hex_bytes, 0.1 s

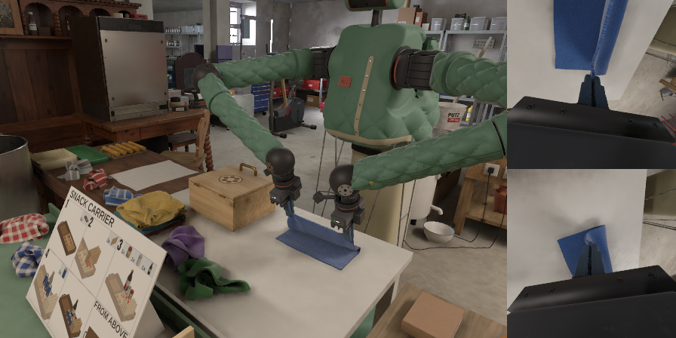R 134 528 1020, 22 95 24, 63 -33 70, 3. L 296 528 876, 21 95 24, 64 -32 70, 3. Camera 616, 1 35 94, 100 -2 0

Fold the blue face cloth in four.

7F977A840773802800FD87F777A83F7758057FFF37
